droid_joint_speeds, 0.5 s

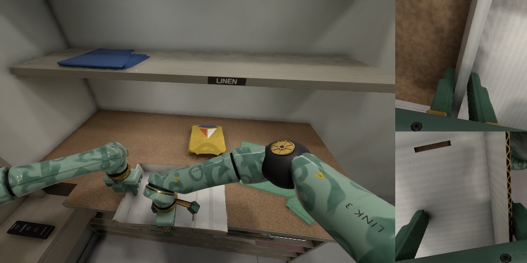R joints 85 -14 -116 79 -121 78 -19, 354 119 13, 3 0 -100, -100 -8 -3, 87. L joints 59 57 -77 106 94 -92 78, 425 290 23, 0 -2 -100, 4 -100 2, 17. Torso joints 337. Base. Head 6 40. Camera 150 8 583, 76 7 -65, 10 -100 0

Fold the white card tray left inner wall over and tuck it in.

[0.00, 0.00, 0.00, 0.00, 0.00, 0.00, 0.00, 0.21, -0.03, 0.04, 0.04, -0.01, 0.03, 0.10, -0.12, 0.94, 0.000, 0.000, 0.000, 0.000, 0.00, 0.00]
